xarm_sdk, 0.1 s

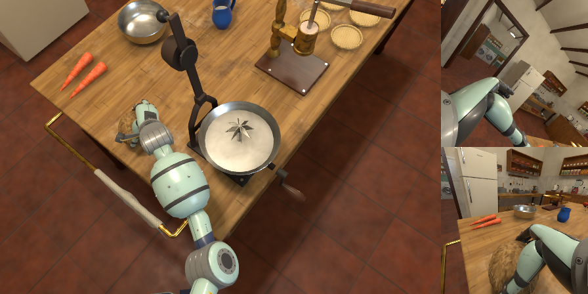R 756 -157 896, 15 48 -87, 99 -14 9, 96, tips 14 -13 122, 21 98 126, 4 102 125, -12 97 122. L 438 428 1196, 76 -61 -23, -64 -76 -10, 96, tips 15 12 123, 21 -106 124, 4 -106 125, -13 -107 122. Camera 253 -383 1785, 41 -2 -91, -11 -99 -3
right.set_servo_cartesian([755.7, -157.2, 896.3, 173.8, -29.4, 84.9])
right.set_gripper_position(850)
right.move_thumb(13.8, -13.4, 122.2)
right.move_index(21.4, 97.7, 126.3)
right.move_middle(3.9, 101.8, 125.0)
right.move_ring(-12.0, 97.3, 122.2)
left.set_servo_cartesian([437.7, 427.8, 1196.4, -155.5, -75.6, -63.7])
left.set_gripper_position(850)
left.move_thumb(15.0, 11.9, 123.1)
left.move_index(21.1, -105.6, 124.2)
left.move_middle(4.0, -106.2, 125.3)
left.move_ring(-12.6, -106.9, 121.5)

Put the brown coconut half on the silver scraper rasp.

right.set_servo_cartesian([733.5, -176.7, 931.8, 173.8, -29.4, 82.6])
right.set_gripper_position(736)
right.move_thumb(12.6, 5.6, 124.2)
right.move_index(19.5, 79.6, 128.3)
right.move_middle(5.6, 81.9, 124.8)
right.move_ring(-11.6, 92.9, 122.5)
left.set_servo_cartesian([437.2, 427.4, 1196.6, -155.0, -75.6, -64.2])
